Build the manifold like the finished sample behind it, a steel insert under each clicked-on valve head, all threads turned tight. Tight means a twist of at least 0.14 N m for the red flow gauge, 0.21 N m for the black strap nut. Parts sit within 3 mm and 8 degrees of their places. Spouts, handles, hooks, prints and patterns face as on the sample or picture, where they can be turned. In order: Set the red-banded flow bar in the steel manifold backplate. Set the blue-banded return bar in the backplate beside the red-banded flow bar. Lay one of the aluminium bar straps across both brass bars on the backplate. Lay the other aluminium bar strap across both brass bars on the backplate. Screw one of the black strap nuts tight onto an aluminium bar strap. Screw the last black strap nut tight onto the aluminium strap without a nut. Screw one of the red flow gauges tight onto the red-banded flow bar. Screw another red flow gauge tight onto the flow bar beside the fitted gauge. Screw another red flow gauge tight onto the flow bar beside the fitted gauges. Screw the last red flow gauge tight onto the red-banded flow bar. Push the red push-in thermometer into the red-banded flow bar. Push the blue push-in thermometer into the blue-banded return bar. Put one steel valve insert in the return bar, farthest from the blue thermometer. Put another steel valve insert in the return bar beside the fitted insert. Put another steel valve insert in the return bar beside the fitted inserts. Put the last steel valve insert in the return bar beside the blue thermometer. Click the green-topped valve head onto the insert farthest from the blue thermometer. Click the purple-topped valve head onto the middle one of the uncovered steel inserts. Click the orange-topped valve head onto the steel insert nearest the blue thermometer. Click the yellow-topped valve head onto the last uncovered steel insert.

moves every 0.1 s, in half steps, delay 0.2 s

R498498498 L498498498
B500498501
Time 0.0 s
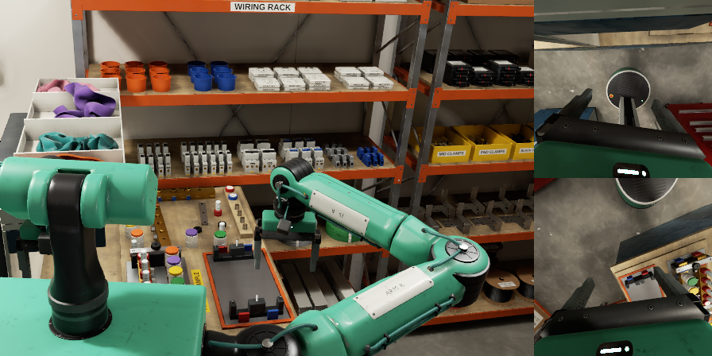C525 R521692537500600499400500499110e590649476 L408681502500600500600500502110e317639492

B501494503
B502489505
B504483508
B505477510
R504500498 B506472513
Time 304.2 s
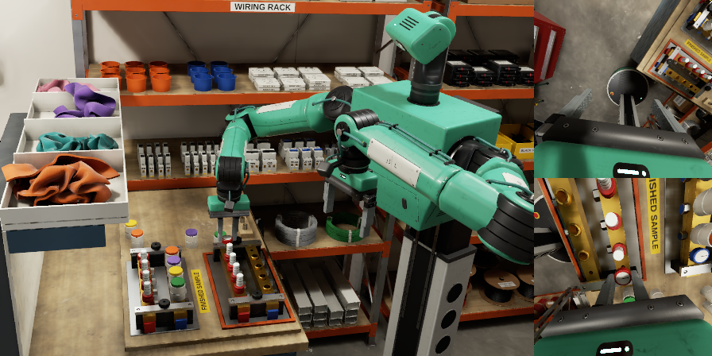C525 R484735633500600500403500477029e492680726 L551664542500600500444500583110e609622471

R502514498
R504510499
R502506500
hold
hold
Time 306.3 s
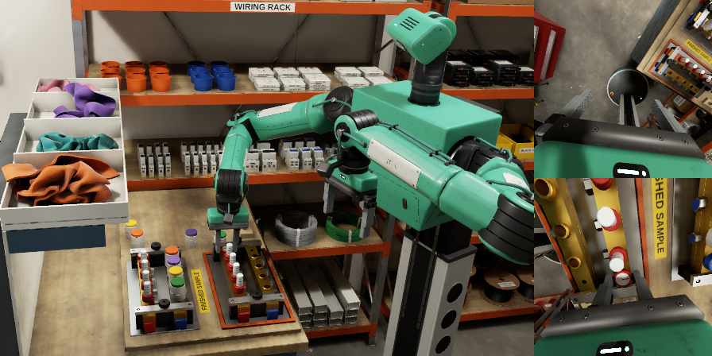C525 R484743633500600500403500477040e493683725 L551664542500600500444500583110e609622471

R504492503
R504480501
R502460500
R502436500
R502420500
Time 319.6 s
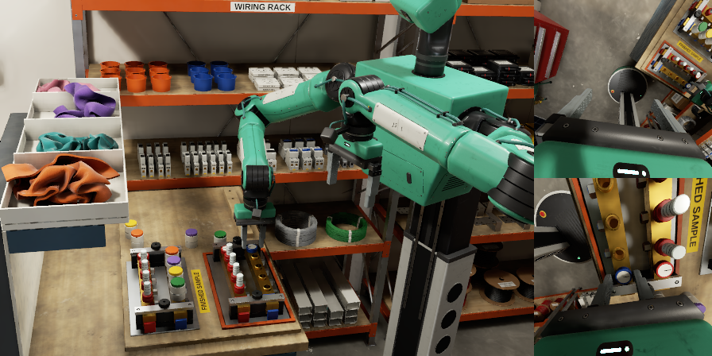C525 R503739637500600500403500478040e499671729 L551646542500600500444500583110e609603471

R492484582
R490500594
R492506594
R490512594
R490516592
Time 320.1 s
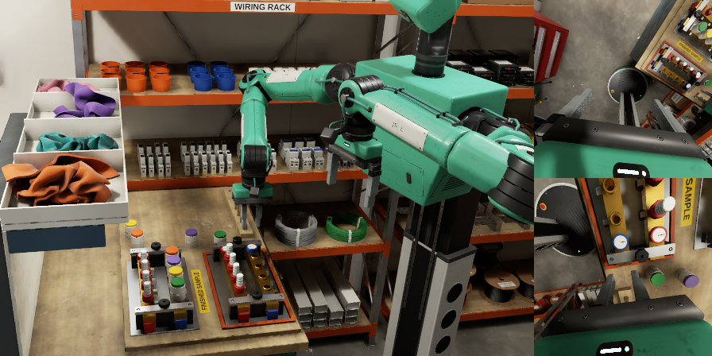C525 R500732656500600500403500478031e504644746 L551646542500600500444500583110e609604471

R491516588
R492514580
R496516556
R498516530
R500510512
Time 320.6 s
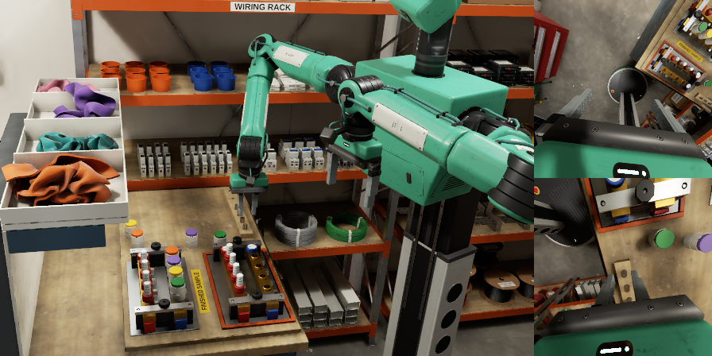C525 R497736679500600500403500478031e509623751 L551646542500600500444500583110e609604471

hold
hold
hold
hold
hold
hold
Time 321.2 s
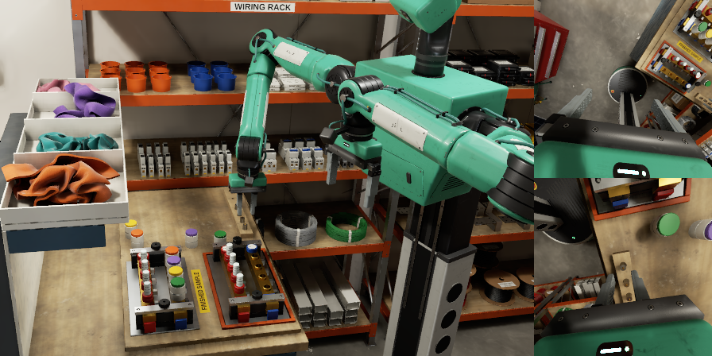C525 R497738682500600500403500478031e509623751 L551646542500600500444500583110e609604471

R502498498
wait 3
R504512499
R504526499
R502538498
R502540500
R502532500
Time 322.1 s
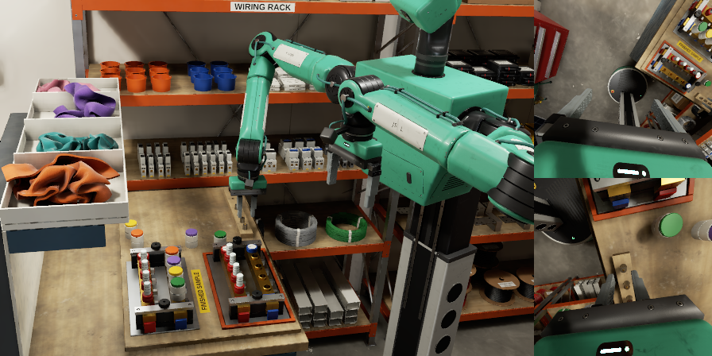C525 R497742682500600500403500478031e508627751 L551646542500600500444500583110e609604471

R502520500
R504508501
R504502499
hold
R502498500500500500469
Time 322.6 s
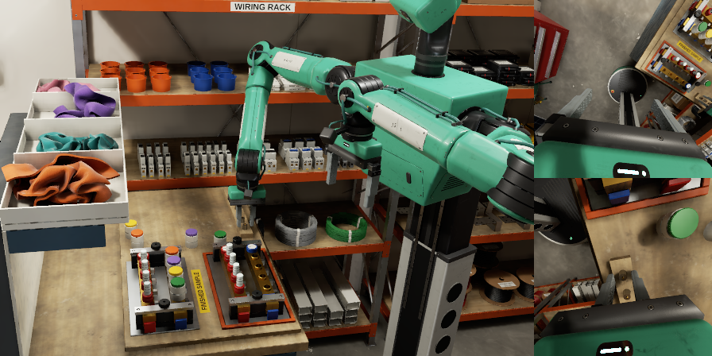C525 R497749682500600500403500478031e508632750 L551646542500600500444500583110e609604471

hold
hold
hold
hold
hold
R502482498
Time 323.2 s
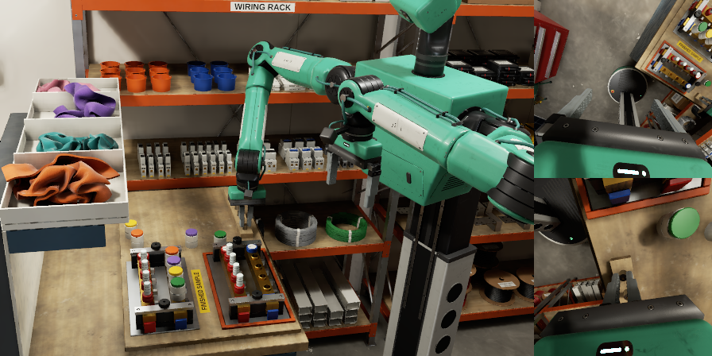C525 R497749682500600500403500478013e508632750 L551646542500600500444500583110e609604471

R502464498
R502442500
R505428497
R508422477
R511430451
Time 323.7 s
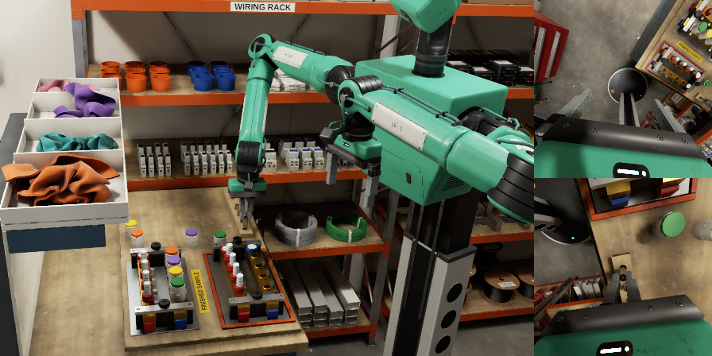C525 R497740682500600500403500478013e508626751 L551646542500600500444500583110e609604471

R517448428
R520468410
R519480402
R519484400
R521488400e465628436
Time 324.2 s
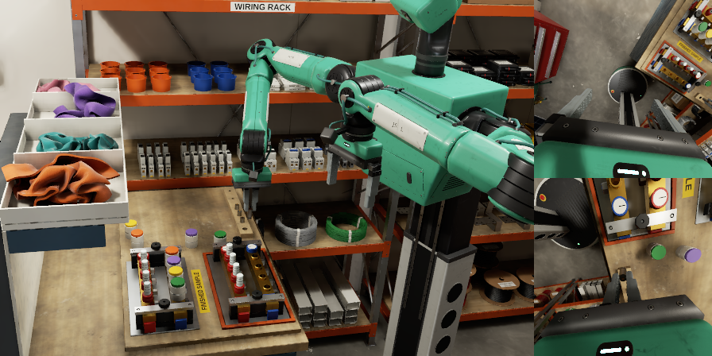C525 R500726662500600500403500478013e505637748 L551646542500600500444500583110e609604471

R521492400e463622422
R521494398e465616408
R521496398
R521498400
R521500400
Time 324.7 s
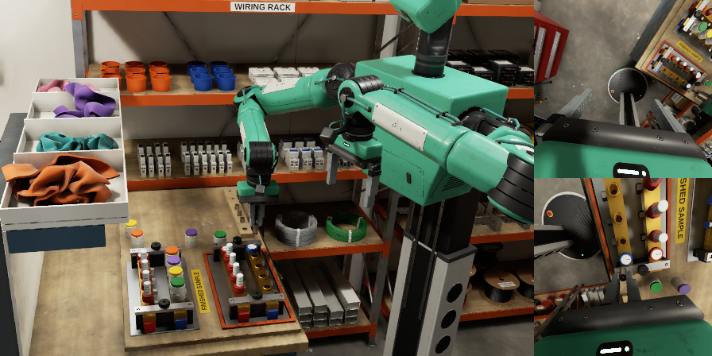C525 R505724637500600500403500478013e498664732 L551646542500600500444500583110e609604471

R521498400
R521498400
R521498400e477536383
R523498400e471514386
R520504410e469494398
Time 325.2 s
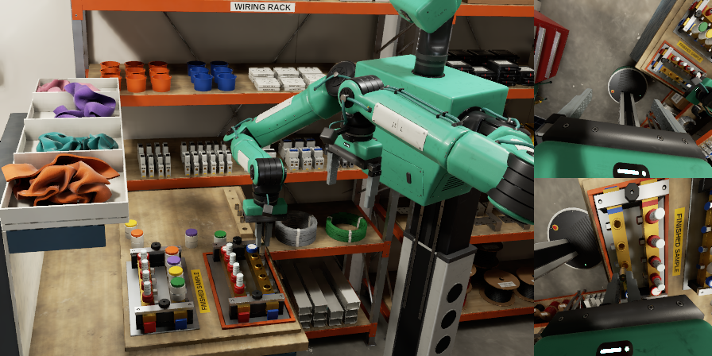C525 R510724607500600500403500478013e491686696 L551646542500600500444500583110e609603471

R516514423e480494416
R511524453
R507528481
R503520496
hold
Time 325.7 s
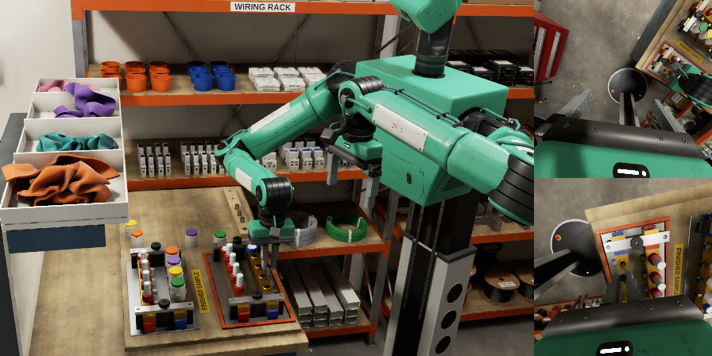C525 R514728590500600501403500478013e487687678 L551647542500600501444500583110e609603471

hold
R502498502
hold
hold
hold
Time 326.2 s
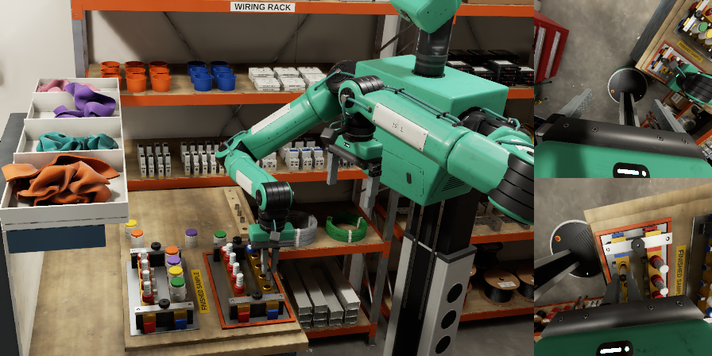C525 R514730590500600500403500478013e488688678 L551646542500600500444500583110e609603471

hold
hold
hold
R500498502
R499498504
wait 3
R502508498
R501518496
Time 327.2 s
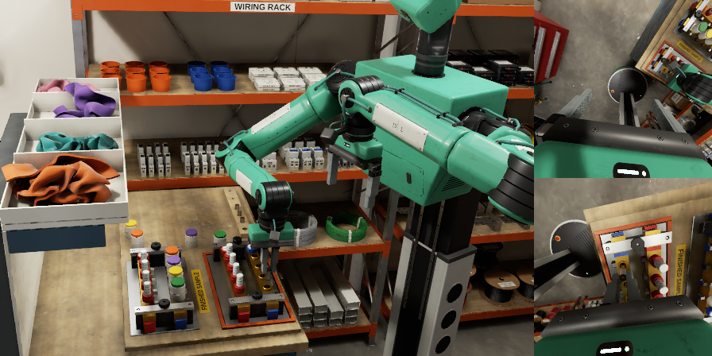C525 R513730591500600500403500478013e488687679 L551646542500600500444500583110e609603471

R500520498500500498500
R502518500
R504514503
R504510503
R502506502
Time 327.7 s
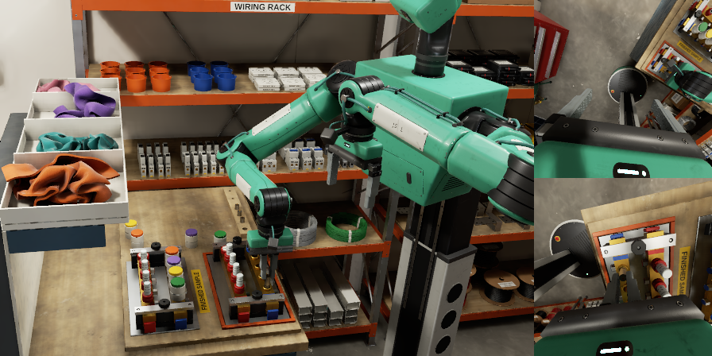C525 R513735590501600500403501478013e489689679 L551646542500600500444500583110e609603471

hold
hold
R502510500
R502518500
R502522500
R502524502
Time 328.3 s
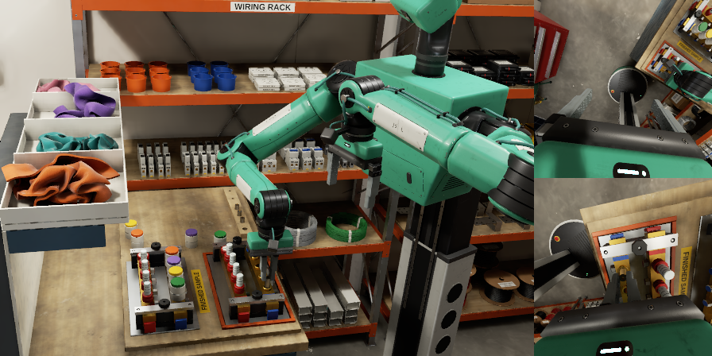C525 R513736590501600500403501478013e489689679 L551646542500600500444500583110e609603471

R502524502
R502524500
R502524500
R502522500
R502522502
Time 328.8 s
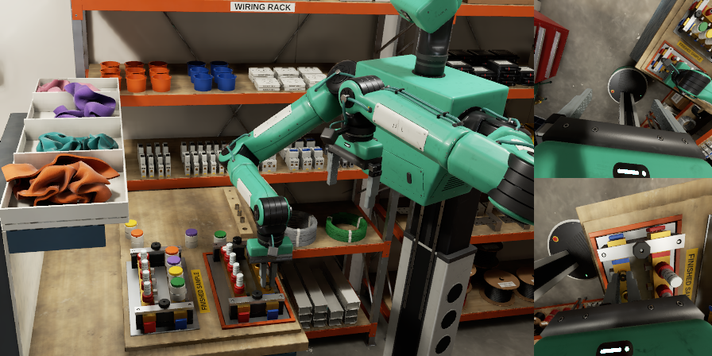C525 R513741590501600500403501478013e490690680 L551646542500600500444500583110e609603471

R502522502
hold
hold
R502508500
R502500500502500500511
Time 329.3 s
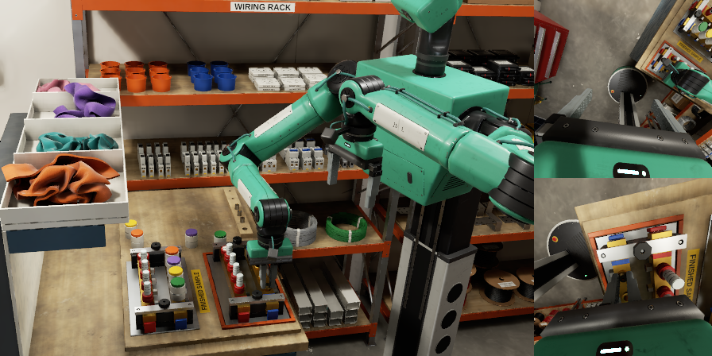C525 R513742590501600500403501478013e491690680 L551646542500600500444500583110e609604471

hold
R502498502
hold
R502494502
R502478502
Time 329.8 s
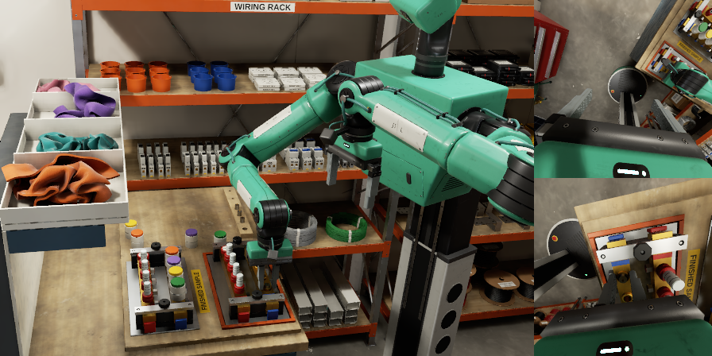C525 R513742590501600501403501478024e490691679 L551646542500600501444500583110e609603471

R499458508498500502507
R496448530
R489450557
R485468585
R482490605
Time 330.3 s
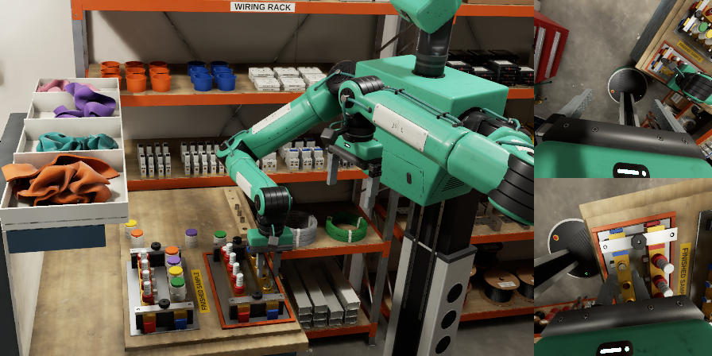C525 R512732596500600500403500478031e488686685 L551646542500600501444499583110e609603471

R481500612
R482500608
R482500608
R482500608
R481500610
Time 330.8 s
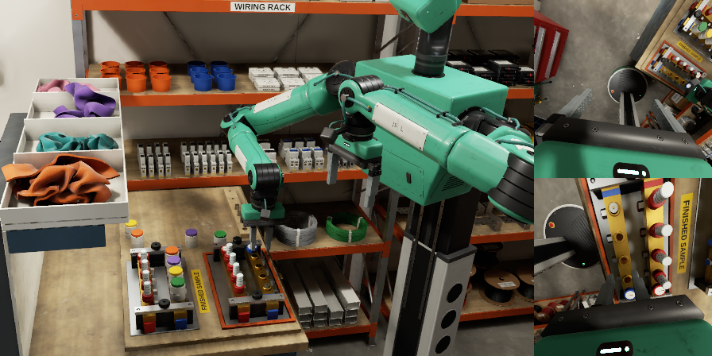C525 R507731624500600500403500478031e491672716 L551646542500600500444500583110e609603471

R482500608
R482500608
R480504606
R482508606
R482510608
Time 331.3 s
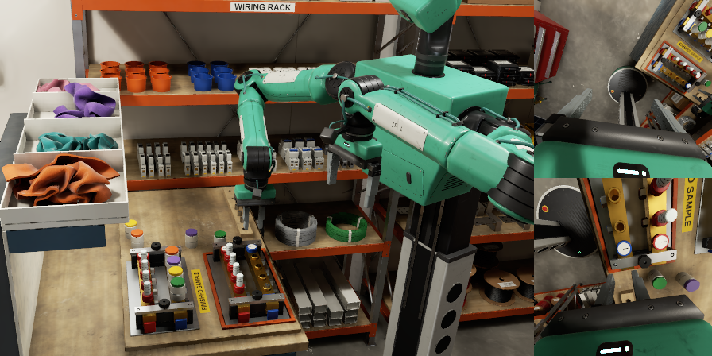C525 R501731654500600500403500478031e500647742 L551646542500600500444500583110e609603471

R482512606
R482514606
R482512605
R483512597
R488514569
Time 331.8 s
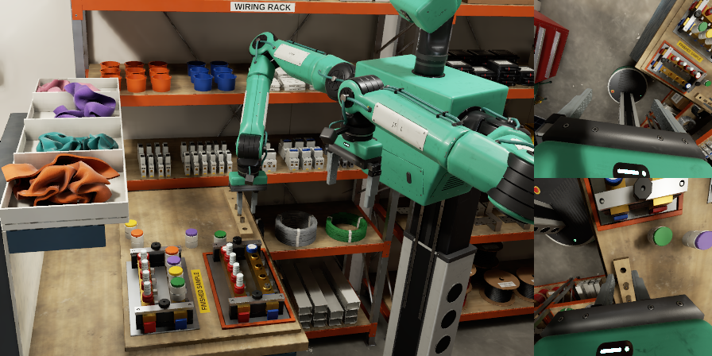C525 R496735682500600500403500478031e510620752 L551646542500600500444500583110e609604471

R494514542
R499508518
hold
hold
hold
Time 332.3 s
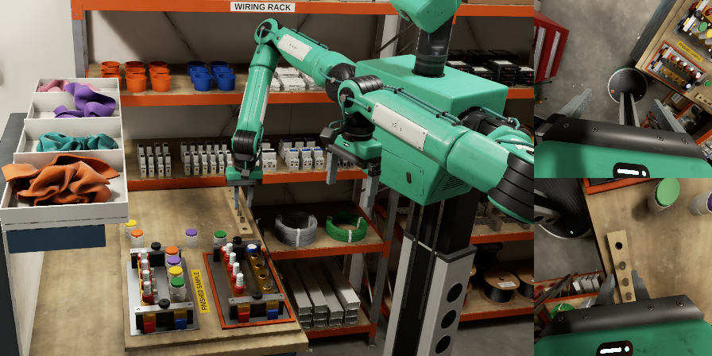C525 R494738693500600500403500478031e512614753 L551646542500600500444500583110e609604471

hold
hold
R505498497
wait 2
R502498498
hold
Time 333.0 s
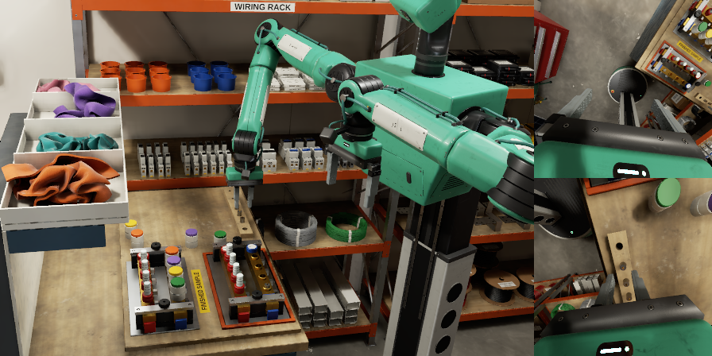C525 R494738693500600500403500478031e512614753 L551646542500600500444500583110e609604471

R502500500
R502512500
R504526499
R504538499
R504542499
R502534498
R502520498
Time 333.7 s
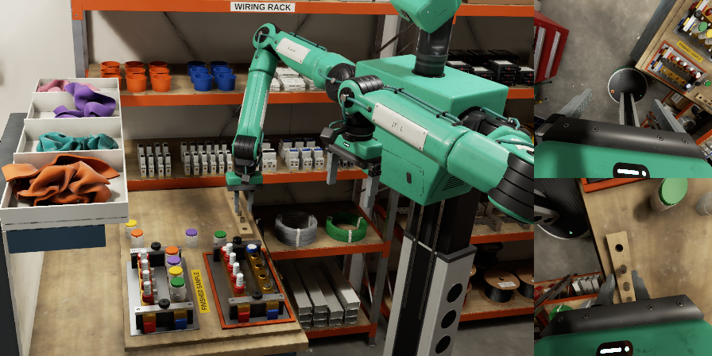C525 R494743693500600500403500478031e511619753 L551646542500600500444500583110e609604471

R504508501
hold
hold
R502496498500500500469
hold
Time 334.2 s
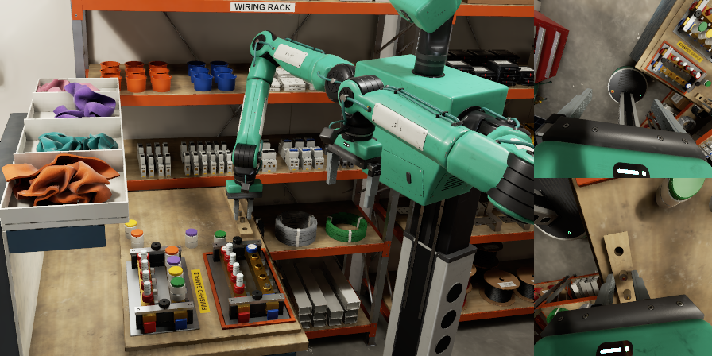C525 R494749693500600500403500478031e509624752 L551646542500600500444500583110e609604471

R502498500
hold
R502498500
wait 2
R502482498
R502462498
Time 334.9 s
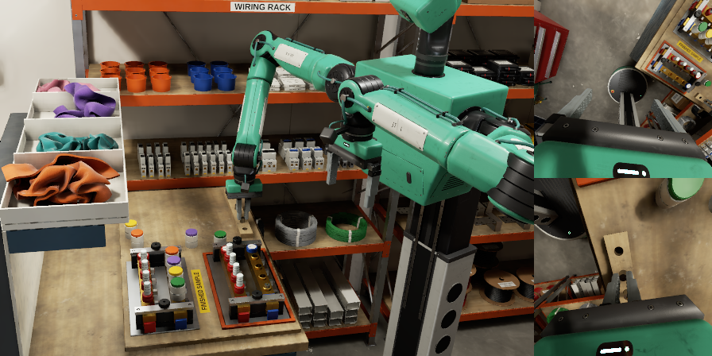C525 R494748693500600500403500478013e509624752 L551646542500600500444500583110e609604471

R502436498
R505418493
R511422469
R515434440
R517458414
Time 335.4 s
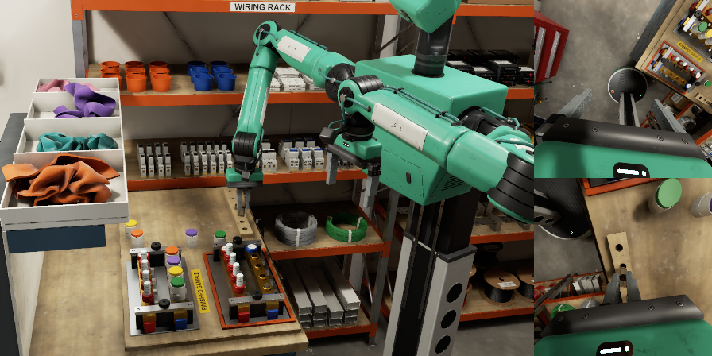C525 R494734691500600500403500478013e513612753 L551646542500600500444500583110e609604471

R519476400
R522484392
R522484392
R524486394e451616446
R524488394
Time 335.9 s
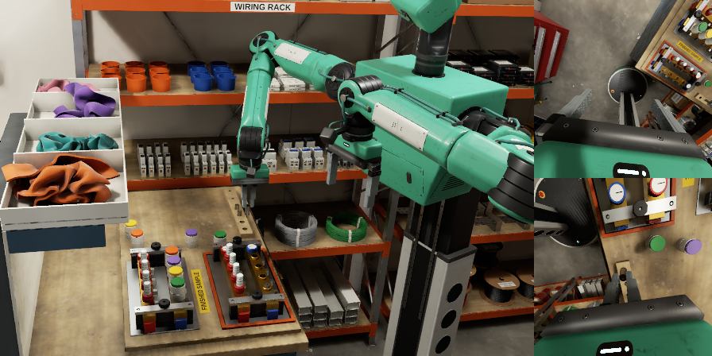C525 R499726666500600500403500478013e505634749 L551646542500600500444500583110e609604471

R522492392
R522498392
R522500392
R522502392
R523504390
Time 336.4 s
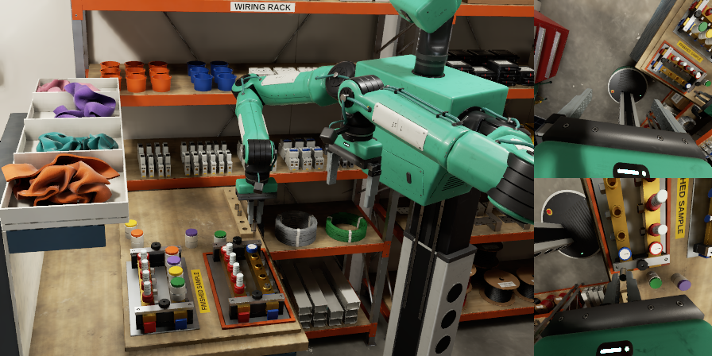C525 R504724638500600500403500478013e493664726 L551646542500600500444500583110e609603471

R524504392
R523504400
R520508408
R513518437
R509524469
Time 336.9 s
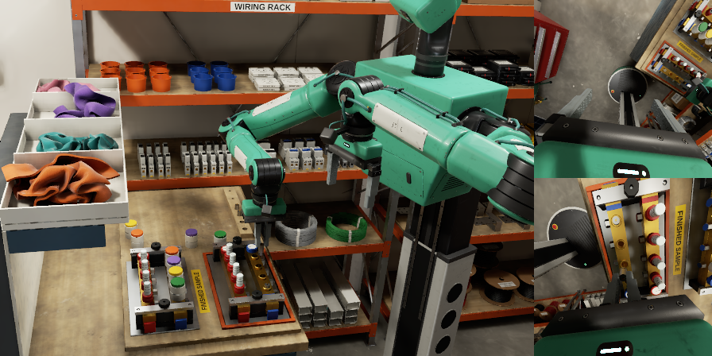C525 R509725612500600500403500478013e488680701 L551646542500600500444500583110e609603471

R503518490
hold
hold
R502498502
hold
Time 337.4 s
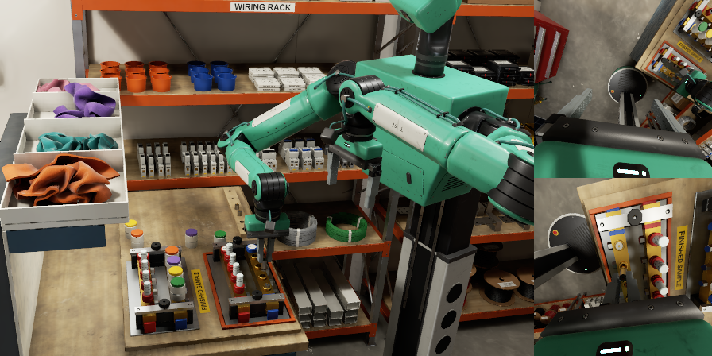C525 R511730602500600500403500478013e488685692 L551646542500600500444500583110e609603471

hold
R502498502
R501498504
hold
hold
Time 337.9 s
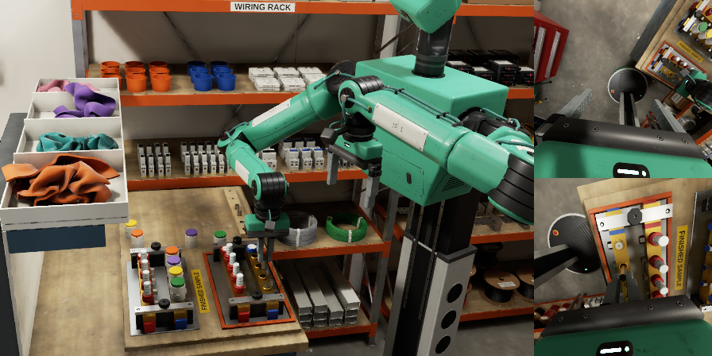C525 R511730603500600500403500478013e488685692 L551646542500600500444500583110e609603471

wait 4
R500508498500500498500
R500518498501500494500
R502522498
R500518500
R502514500
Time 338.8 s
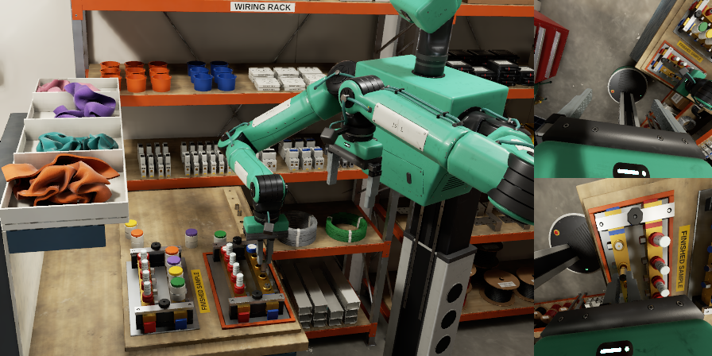C525 R511732602503600501403503478013e489686692 L551646542500600500444500583110e609603471

R502512500
hold
hold
hold
R502510502
